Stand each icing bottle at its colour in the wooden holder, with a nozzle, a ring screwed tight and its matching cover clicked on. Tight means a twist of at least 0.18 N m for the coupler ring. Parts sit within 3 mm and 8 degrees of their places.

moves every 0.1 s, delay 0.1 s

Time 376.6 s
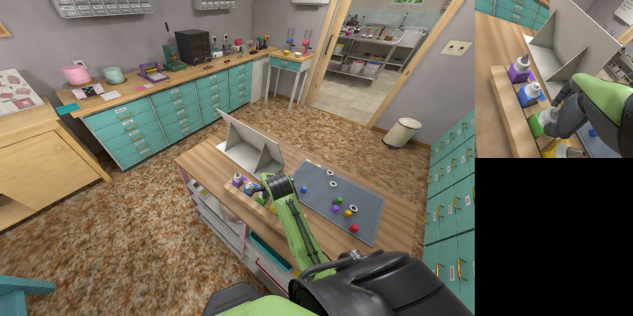C546 R528647342500600500508500600023t512521624i517571626m507545565r489542558e555634260 E483546

Rt488509500i511491500r500500501
Rt498511500i503490499m500500502r500500501
Rt507512500i495488498
Rt510513499i492487497r500500501
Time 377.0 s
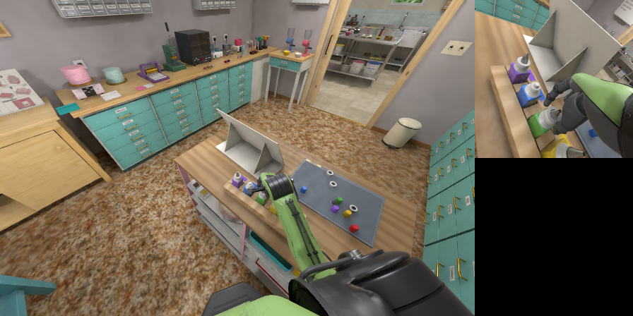C546 R528647342500600500508500600009t496529624i533562626m507545567r489542560e555634260 E483546

Rt511508500i493491498
Ri494491497
Rt511507499i493491496m500500501r500500501
Rt512508498i493492496
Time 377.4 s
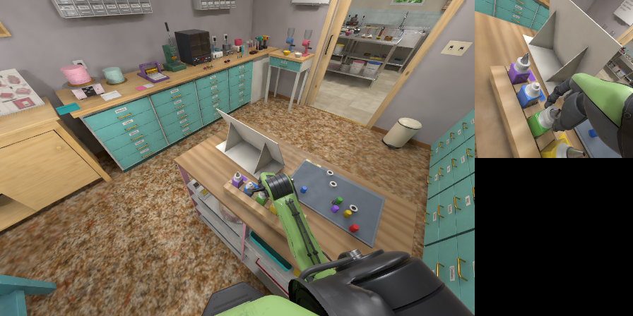C546 R528646342500600500508500600007t500531625i530561626m507545568r489542561e555634260 E483546

Rt513508497i492492496
R500500500t513510497i492491496
Rt513511497i493490496
Rt512512497i495489497
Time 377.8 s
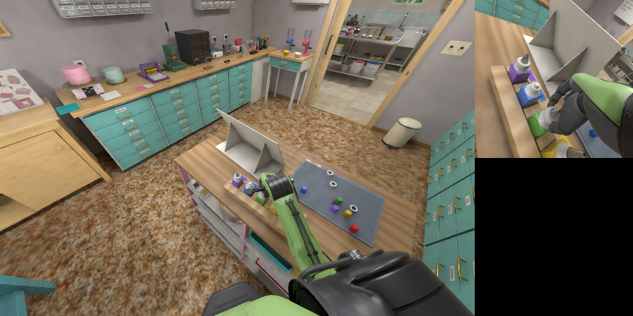C546 R527647342500600500508500600014t506526625i523565626m506545569r489542561e555634260 E483546

Ri497488497
Rt503499499i497501500
Rt501496499i498504499
Rt499496500i499504500
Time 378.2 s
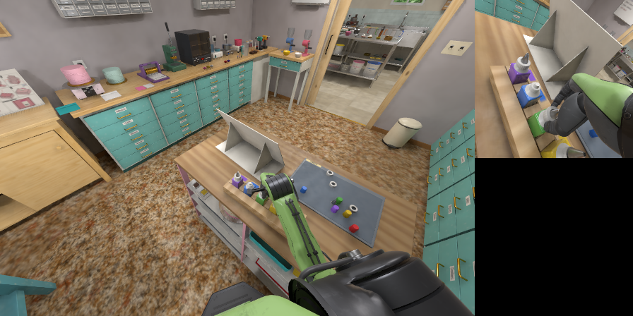C546 R527647342500600500508500600017t515524625i516567626m507545569r489542561e555634260 E483546

Rt494498500i504503500
Rt487501500i511499500
Rt483506500i516494500
Rt485509500i514492500
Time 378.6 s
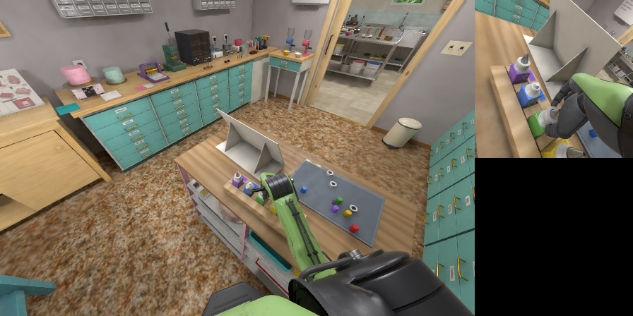C546 R527647342500600500508500600022t509521624i520571626m507545569r489542561e555635260 E483546

Rt494510500i506491500
Rt504512499i498489498
Rt510513499i493487497
Rt512508500
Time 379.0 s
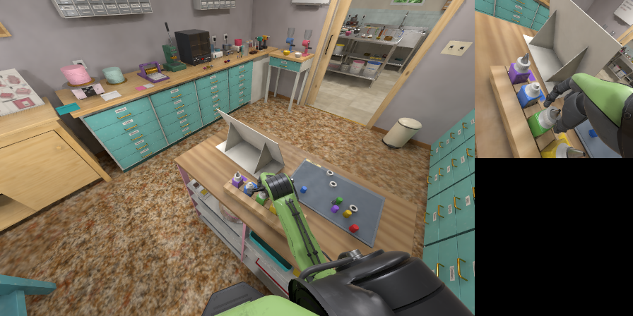C546 R528647342500600500508500600007t497531624i532560626m507545569r489542561e555634260 E483546

Ri494491497
Rt511506500i493492497
Rt512507498i493492496
Rt512508498i492492496
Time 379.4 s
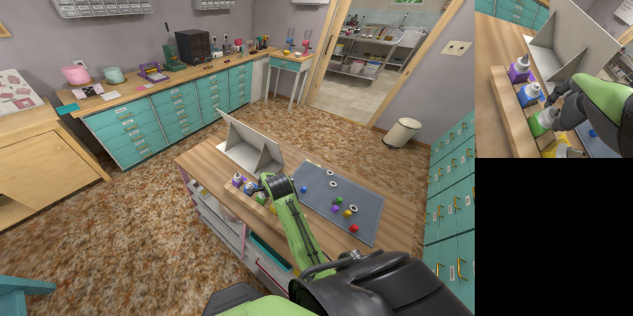C546 R527647342500600500508500600007t500531625i529561626m507545569r489542561e555634260 E483546

Rt513509497i492491496
Rt513510497i492490496
Rt513512497i494489497
Ri496488497
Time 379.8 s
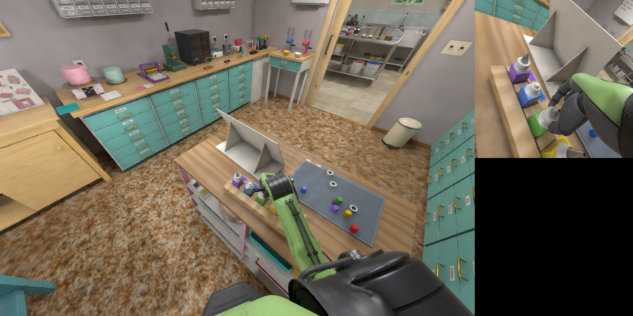C546 R527647342500600500508500600015t508526625i521565626m507545569r489542561e555634260 E483546

Rt504500500i496501500
Rt502497499i498503499
Rt501495499i500505499
R500500500t498497500i503503500
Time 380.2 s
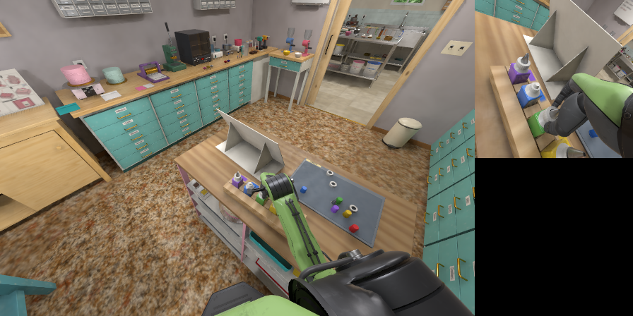C546 R527647342500600500508500600019t514523625i514568626m507545569r489542561e555635260 E483546

Rt491500500i509500500
Rt484505500i514495500
Rt483508500i515492500
Rt490509500i510492500
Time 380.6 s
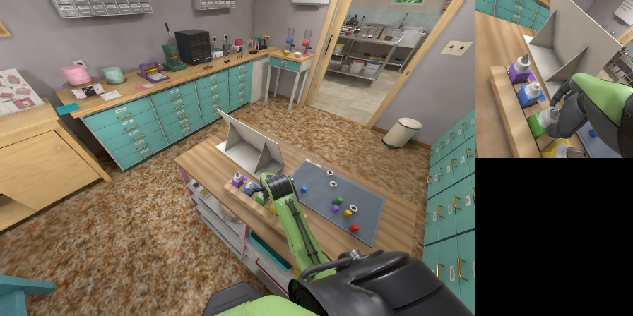C546 R528647342500600500508500600021t506522624i524570625m507545569r489542561e555635260 E483546

Rt500511500i501490499
Rt508513499i494488497
Rt510513499i492487497
Rt511507500i494491498
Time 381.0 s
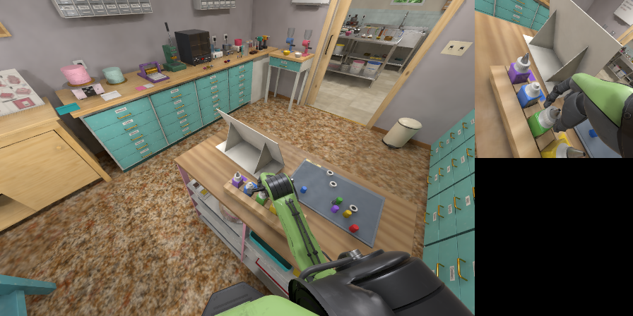C546 R528647342500600500508500600006t498532625i531560625m507545569r489542561e555635260 E483546

Ri494491497
Rt512506499i493492496
Rt512507498i492492496
Rt513508497i492492496
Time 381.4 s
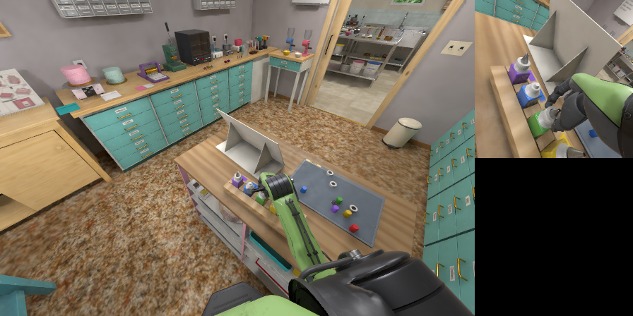C546 R527647342500600500508500600009t501530625i528561626m507545569r489542561e555635260 E483546

Rt513510497i493491497
Rt512512497i494490497
Rt511513497i496489497
Ri497488496
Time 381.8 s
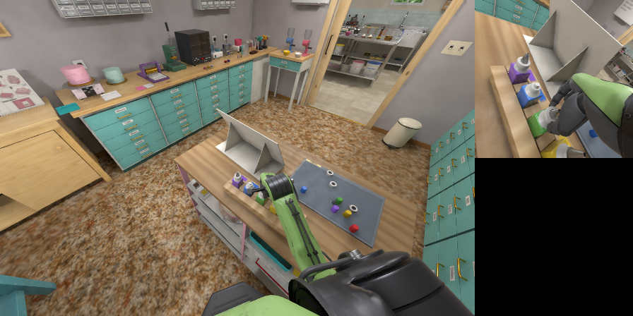C546 R527647342500600500508500600015t510525625i519566626m507545569r489542561e555634260 E483546

Rt503499499i497502500
Rt501496499i499505500
Rt499496499i501505500
R500500500t493498500i506502500
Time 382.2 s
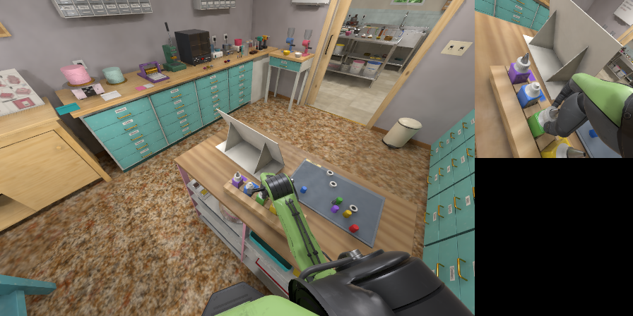C546 R528647342500600500508500600019t515523624i515569626m507545569r489542561e555634260 E483546

Rt486502500i512498500
Rt483507500i516493500
Rt487509500i513491500
Rt496510500i505491499
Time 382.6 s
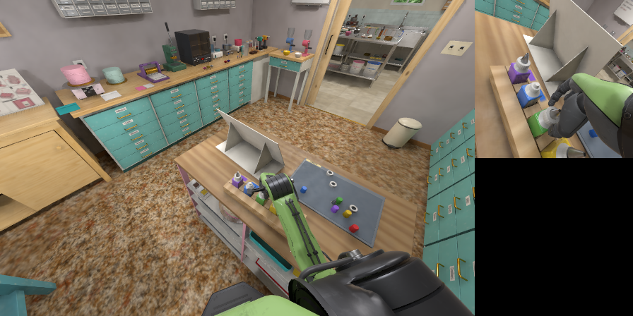C546 R528647342500600500508500600019t502523624i527569626m507545569r489542561e555634260 E483546

Rt505512500i496489498
Rt510513499i492487497
Rt511508500i493491498
Rt511507500i494491497
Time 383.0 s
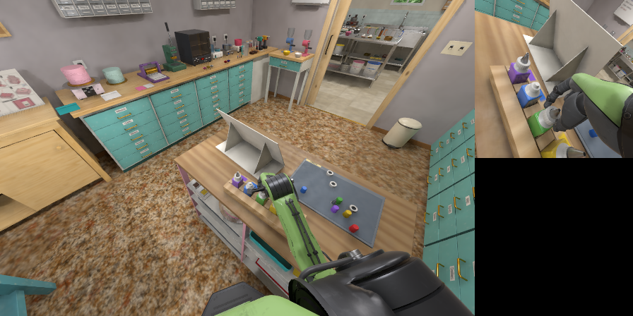C546 R528647342500600500508500600005t498533624i531560626m507545569r489542561e555634260 E483546

Rt512506499i494491496
Rt512507498i493491496
Rt512508498i492492496
Rt513509497i492491496
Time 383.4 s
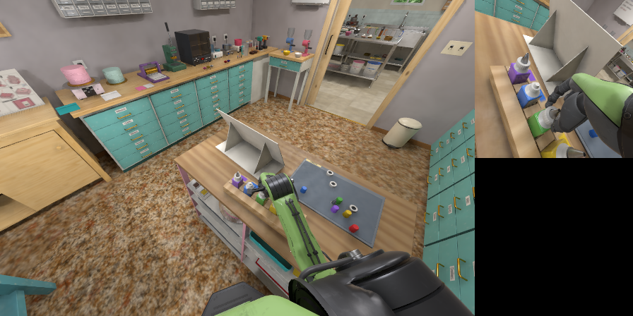C546 R527647342500600500508500600010t502529625i528562626m507545569r489542561e555634260 E483546

Rt512511497i493490496
Rt511512497i494489497
Rt509513497
Rt504500500i497501500
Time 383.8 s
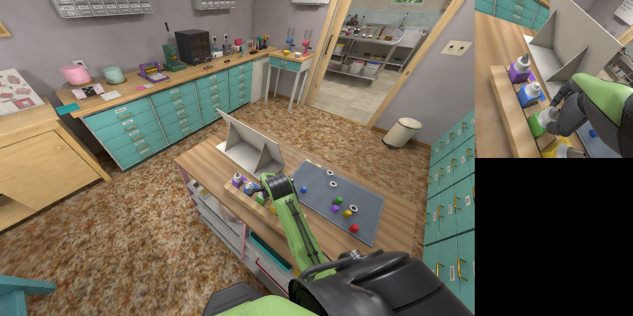C546 R527647342500600500508500600016t511525625i518566626m507545569r489542561e555634260 E483546

Rt502497500i499504500
Rt500496499i499505499
Rt496497499i503503499
R500500500t489500500i510500500
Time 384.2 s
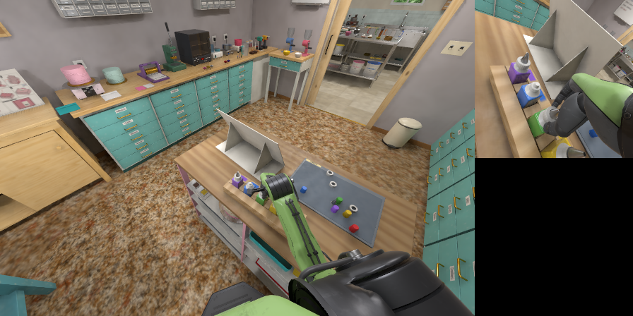C546 R528647342500600500508500600020t515522625i515570626m507545569r489542561e555635260 E483546

Rt484505500i516495500
Rt484508500i515492500
Rt492509500i508491500
Rt501511500i499490499
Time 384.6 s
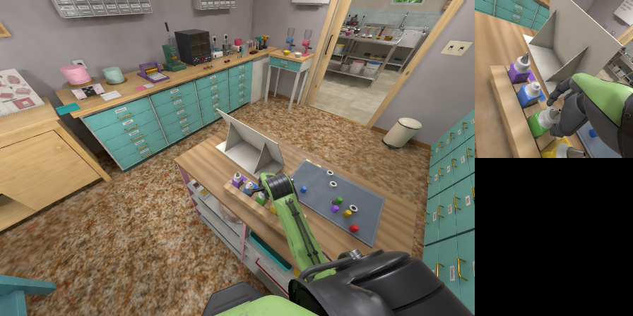C546 R528647342500600500508500600017t499525625i530567625m507545569r489542561e555635260 E483546

Rt509513499i493487497
Rt510513499i492488497
Rt511507500i494491498
Rt512507499i494492497
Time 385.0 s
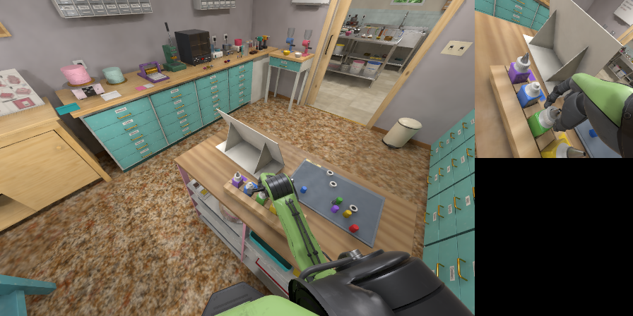C546 R528647342500600500508500600005t498532624i530560625m507545569r489542561e555634260 E483546

Rt513507499i494492496
Rt513508498i493492496
Rt513509497i492491496
Rt513510497i492491497
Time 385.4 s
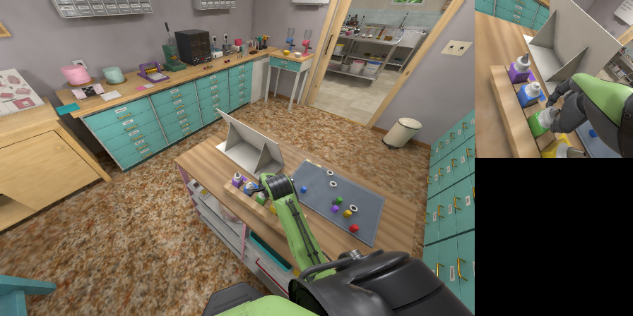C546 R528647342500600500508500600011t503528625i527563626m507545569r489542561e555634260 E483546

Rt512512497i493489497
Rt510513497i495489497
hold
Rt501498499i498502499
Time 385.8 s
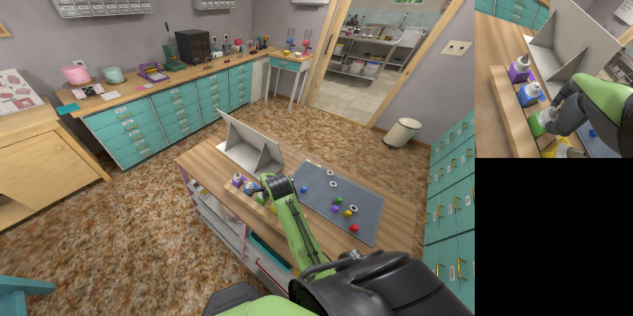C546 R528647342500600500508500600016t513525625i516567626m507545569r489542561e555634260 E483546

Rt500495499i500505499
Rt498496500i502505500
Rt492498500i508502500
Rt485503500i513497500
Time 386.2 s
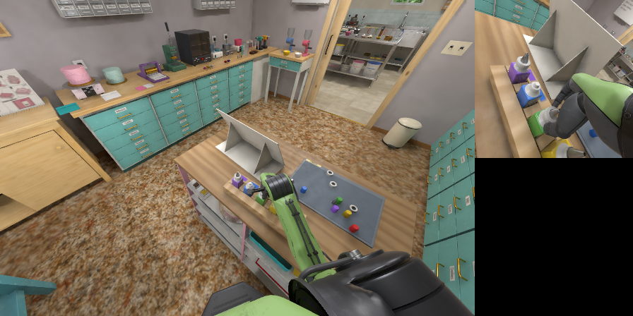C546 R528647342500600500508500600022t515521624i515571625m507545569r489542561e555635260 E483546

Rt483508500i516492500
Rt488509500i511491500
Rt498511500i503490500
Rt507513499i495488498
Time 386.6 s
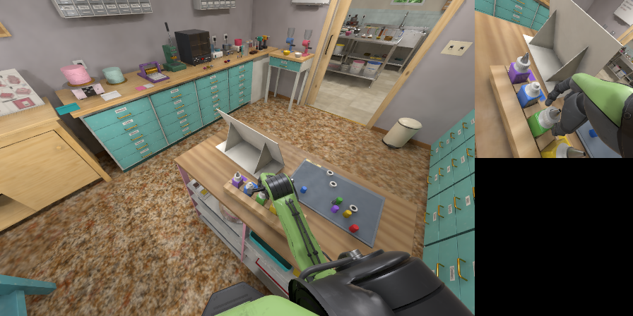C546 R528647342500600500508500600014t497526625i532565626m507545569r489542561e555634260 E483546

Rt510513499i492487497
Rt511507500i493491497
Rt511506500
Rt512507499i493492496
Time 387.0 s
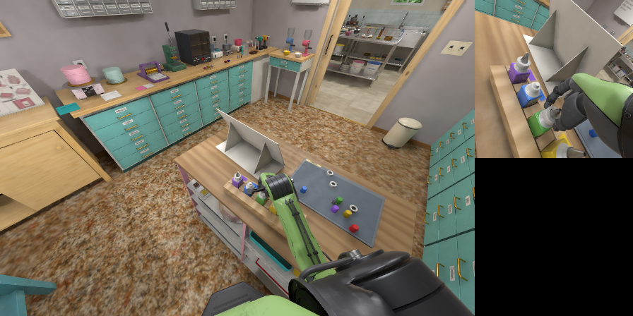C546 R528647342500600500508500600005t499532624i530560626m507545569r489542561e555634260 E483546

Rt512508498i493492496
Rt513509497i492492496
R500500500t513510497i492491496
Rt513511497i493490497
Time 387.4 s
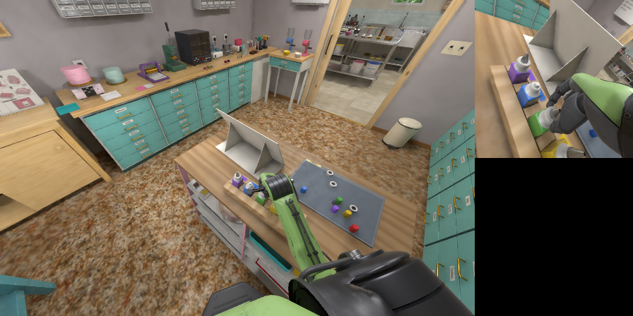C546 R528647342500600500508500600012t504527625i525563626m507545569r489542561e555635260 E483546

Rt511513497i495489497
Ri497488497
Rt502499500i497501500
Rt501496499i499504499
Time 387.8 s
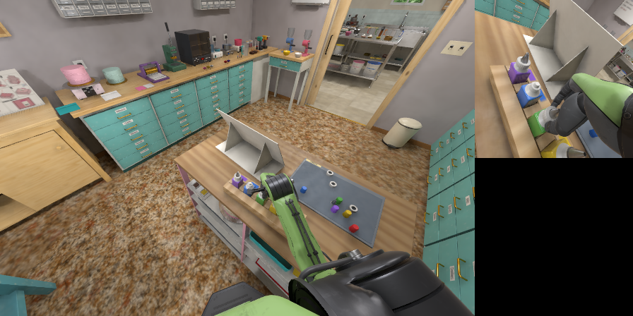C546 R528647342500600500508500600016t514525625i516567626m507545569r489542561e555635260 E483546

Rt500495499i500505499
Rt495497500i505503500
Rt488501500i511499500
Rt483506500i516494500
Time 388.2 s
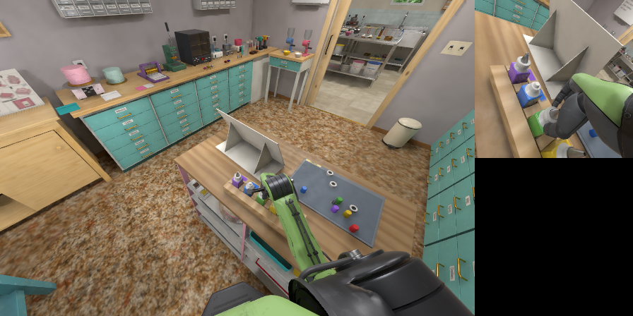C546 R528647342500600500508500600023t514521624i516571625m507545569r489542561e555635260 E483546

Rt485509500i514491500
Rt493510500i506491500
Rt503512500i497489499
Rt510513499i493487497
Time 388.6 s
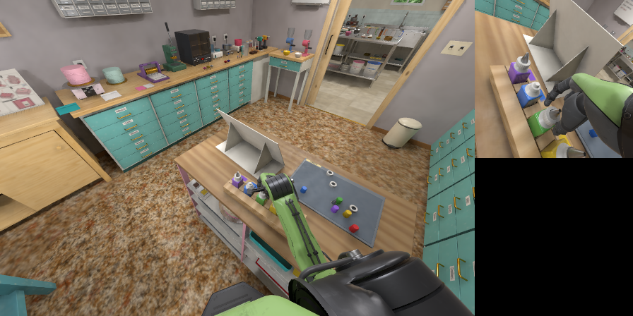C546 R528647342500600500508500600012t496528625i533563626m507545569r489542561e555635260 E483546

Rt512508500i493490497
Ri494491497
Rt511507499i493492497
Rt512508498i493492496
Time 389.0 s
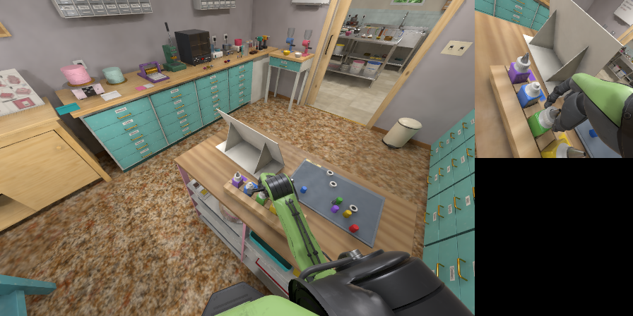C546 R528647342500600500508500600008t500530625i530560626m507545569r489542561e555635260 E483546

Rt513509498i493492496
Rt513510497i493491496
R500500500t513511497i493490497
Rt512512496i493489496
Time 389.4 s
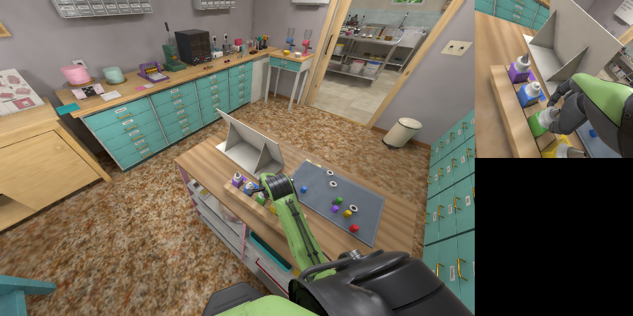C546 R528647342500600500508500600014t506526625i524564626m507545569r489542561e555635260 E483546

Rt510513496
Rt504500500i496501500
Rt501498500i498503500
Rt500496500i499505500
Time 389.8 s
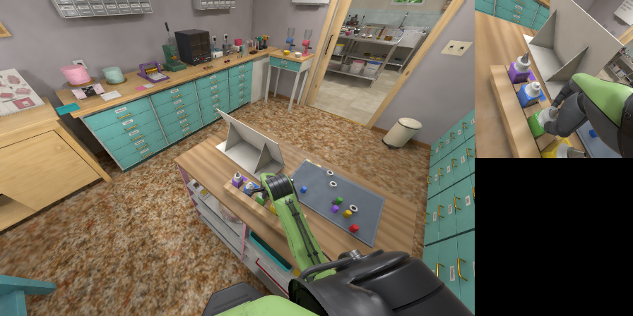C546 R528647342500600500508500600017t515524624i516567625m507545569r489542561e555635260 E483546

Rt497497500i502503500
Rt491499500i509501500
Rt485504500i515496500
Rt484508500i516492500
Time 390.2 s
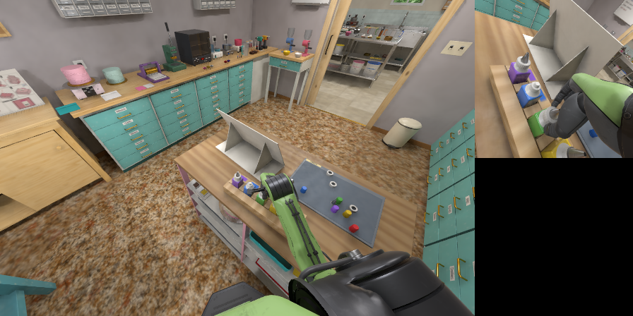C546 R528647342500600500508500600023t512520625i518571626m507545569r489542561e555635260 E483546

Rt490510500i510491500
Rt499511500i501490499
Rt508513499i494488497
Rt510513498i492487496
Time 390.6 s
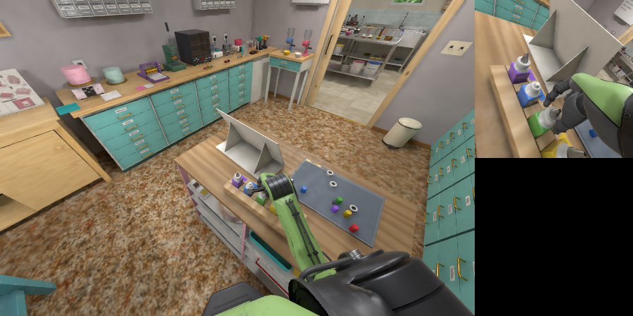C546 R528647342500600500508500600009t497530625i533561626m507545569r489542561e555635260 E483546

Rt511507499i493491497
Rt511506499
Rt512507499i493492497
Rt512508498i492492496
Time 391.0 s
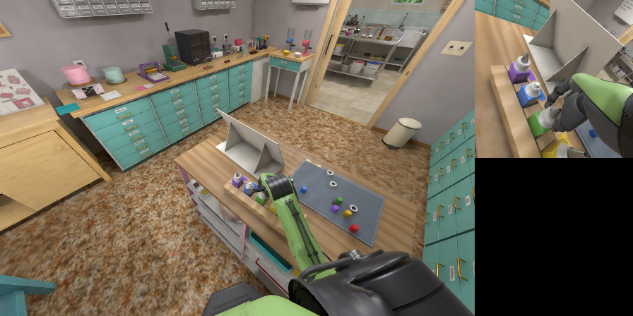C546 R528647342500600500508500600008t500530624i529561626m507545569r489542561e555635260 E483546

Rt513509498i492492496
Rt513510497i492491496
Rt513512497i494490497
Ri495489497
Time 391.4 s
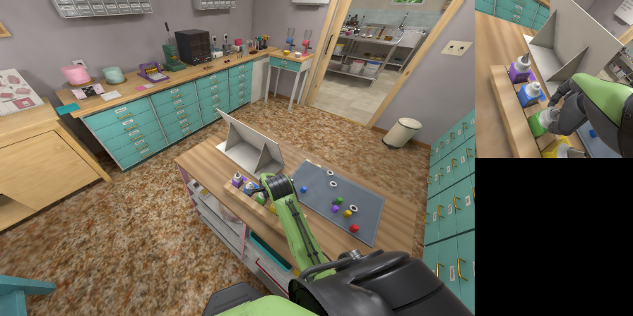C546 R528647342500600500508500600015t507525625i522565626m507545569r489542561e555635260 E483546

Rt509514497i497488497
Rt502499500i497502500
Rt500496499i499504499
Rt498495499i501504500
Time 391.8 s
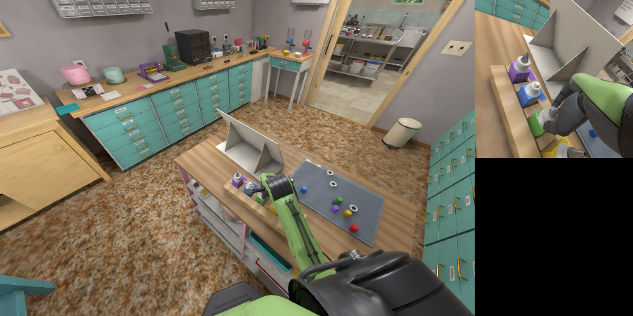C546 R528647342500600500508500600017t516524625i515567626m507545569r489542561e555635260 E483546

Rt493498500i506502500
Rt486502500i512498500
R500501500t483507500i516493500
Rt487509500i513492500
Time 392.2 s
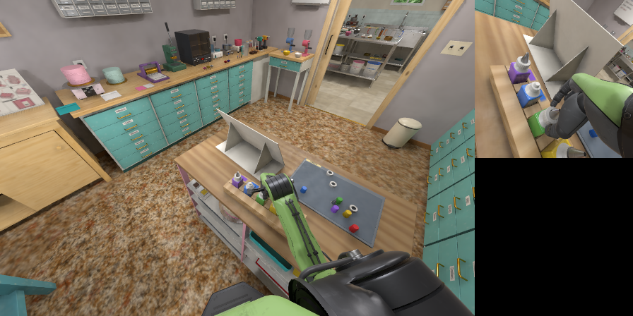C546 R528647342500600500508500600022t508521625i521570626m507545569r489542561e555635260 E483546

Rt496510500i505491500
Rt505512499i496489498
Rt510513499i492487497
Rt511508500i493490497
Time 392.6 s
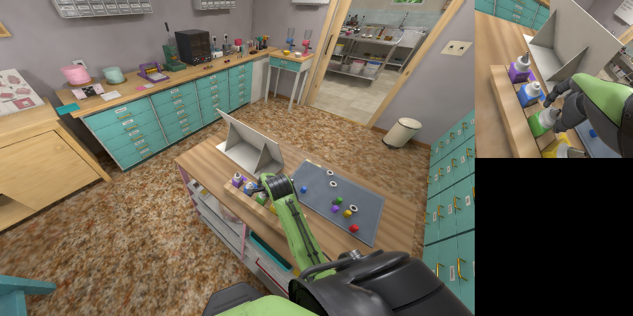C546 R528647342500600500508500600006t498531625i532560626m507545569r489542561e555635260 E483546

Rt511507500i494491497
Rt512507499i494491496
Rt512508498i493492496
Rt513508498i492491496
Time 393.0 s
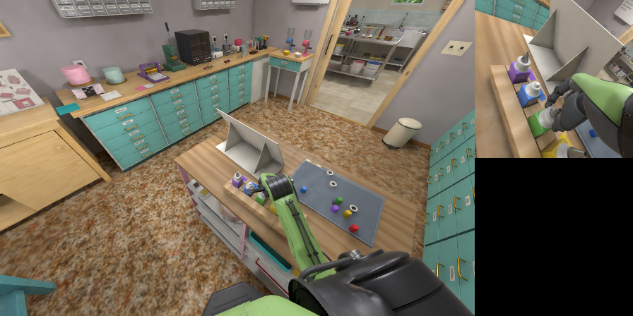C546 R528647342500600500508500600008t501530625i529561626m507545569r489542561e555635260 E483546

Rt513509497i492491496
Rt513511497i493490496
Rt512512496i494489496
Rt511513497i496488497
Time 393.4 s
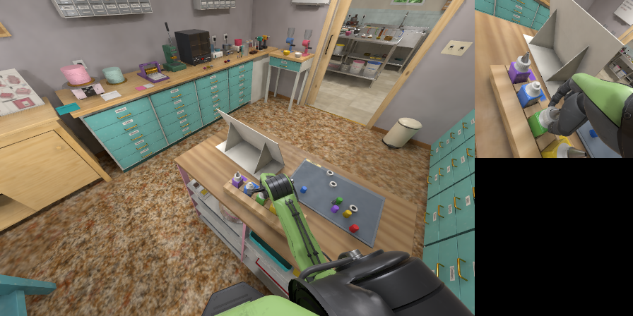C546 R528647342500600500508500600015t508525625i521566626m507545569r489542561e555635260 E483546

Rt504500500i496501500
Rt501497500i498504500
Rt499496500i499504500
Rt496497500i504503500
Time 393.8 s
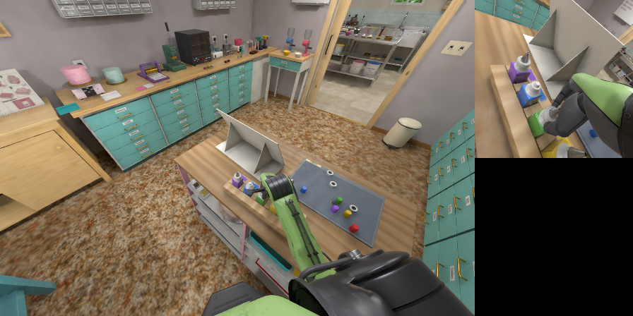C546 R528647342500600500508500600019t515523625i515569626m507545569r489542561e555635260 E483546

Rt489500500i510500500
Rt484505500i516495500
Rt484509500i515492500
Rt492510499i508491499
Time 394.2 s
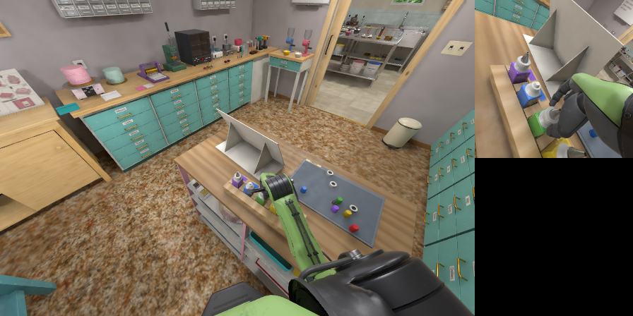C546 R528647342500600500508500600021t504522625i525570626m507545569r489542561e555635260 E483546

Rt502511499i499489498
Rt509513499i493487497
Rt510512499i493488497
Rt511507500i494491497
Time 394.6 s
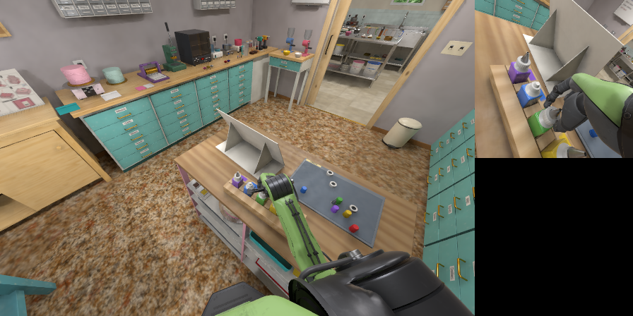C546 R528647342500600500508500600005t498532624i531560625m507545569r489542561e555635260 E483546

Ri494492497
Rt512506499i493492497
Rt513507498i492492496
Rt514508497i492492496
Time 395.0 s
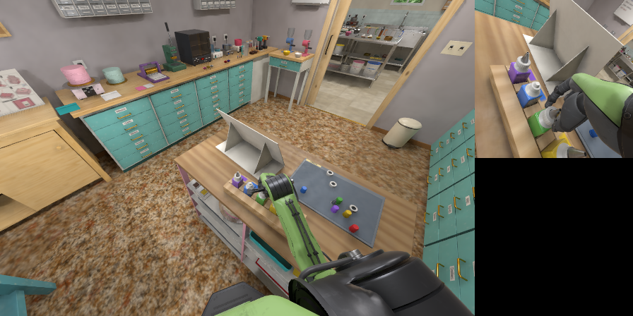C546 R528647342500600500508500600008t501530624i528561626m507545569r489542561e555635260 E483546

Rt514510497i492491496
Rt513512497i494490497
Rt511513497i495489497
Rt509514497
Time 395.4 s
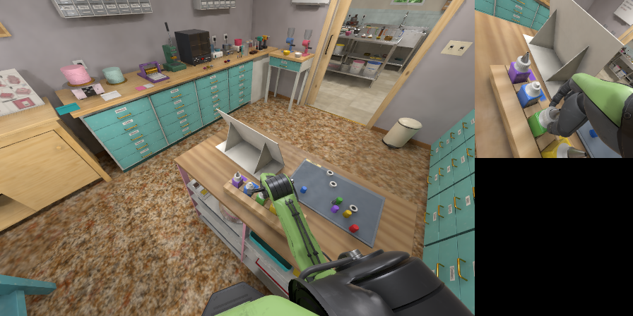C546 R528647342500600500508500600016t510525624i519566626m507545569r489542561e555635260 E483546

Rt503498500i497502500
Rt501496500i499505500
Rt498496500i501504500
Rt492499500i507501500
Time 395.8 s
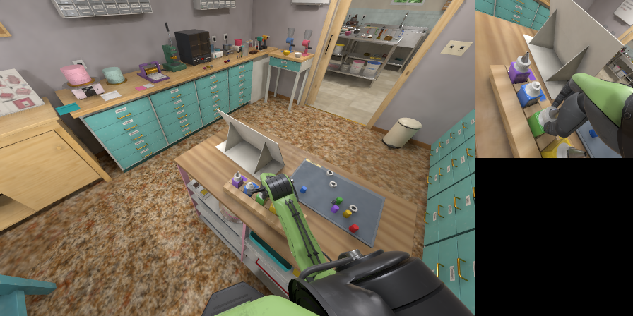C546 R528647342500600500508500600020t514523625i515569626m507545569r489542561e555635260 E483546

Rt486503500i514497500
Rt483508500i516493500
Rt488509499i511491499
Rt498510499i503490499
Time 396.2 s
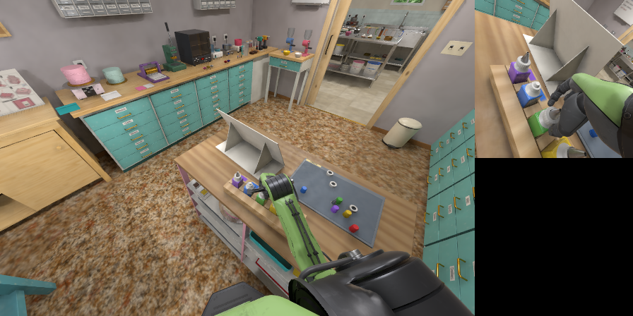C546 R528647342500600500508500600018t501523625i528568626m507545569r489542561e555635260 E483546

Rt507512499i496488498
Rt511513499i493487497
Rt511507500i493491497
Rt511506500
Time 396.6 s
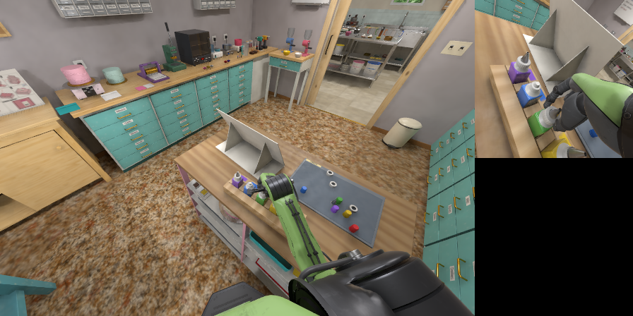C546 R528647342500600500508500600005t499533624i531559625m507545569r489542561e555635260 E483546

Rt512506499i493492496
Rt512507498i493492496
Rt513508498i492492497
Rt513509498i492491497
